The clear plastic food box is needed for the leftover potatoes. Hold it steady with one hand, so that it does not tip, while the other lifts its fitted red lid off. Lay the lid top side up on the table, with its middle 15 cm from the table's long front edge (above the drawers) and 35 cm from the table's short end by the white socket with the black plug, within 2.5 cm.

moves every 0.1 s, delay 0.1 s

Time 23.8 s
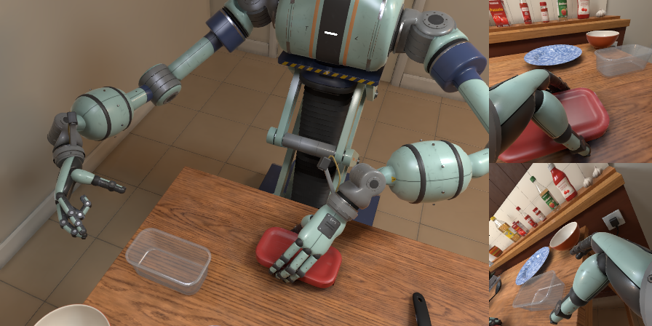C545 R427672388584534457452507412096t515487623i524606624m507607626r490540566e442671500 L522689375449585511539512591096t516509624i522394624m504396626r488396621e638646412

Lt499501500i500499500m500496499r500497500
Lt499507498i499496498m500492497r500492498
Lt498512494i499492495m500489494r500488496
Lt498512493i499493495r499490495
Lt499509493i500497497m500497498r500496498
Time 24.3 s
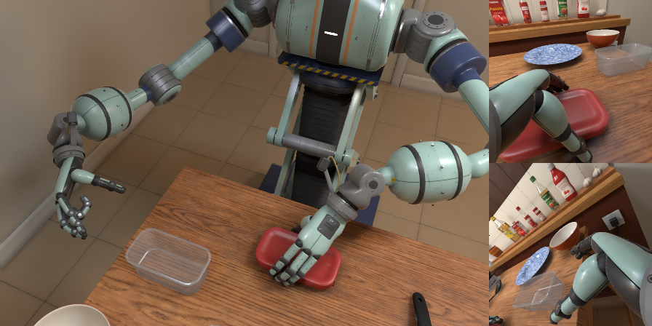C545 R427672388584534457452507412096t515487623i524606624m507607626r490540566e442671500 L522689375449585511539512591096t515521618i521386619m504385620r488384617e638647412

Lt500501499i501500500r500501500
Lt501497502i500501501m500501501
hold
hold
Lt500499500
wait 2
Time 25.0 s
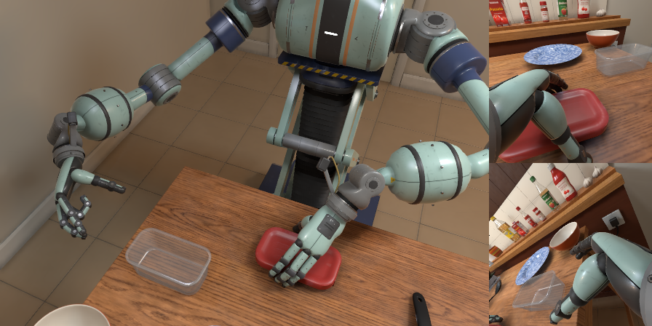C545 R427672388584534457452507412096t515487623i524606624m507607626r490540566e442671500 L521689375449585511539512591096t515520618i521386620m504386621r488385617e638647412

L501498502
hold
L501498501
hold
L501496501
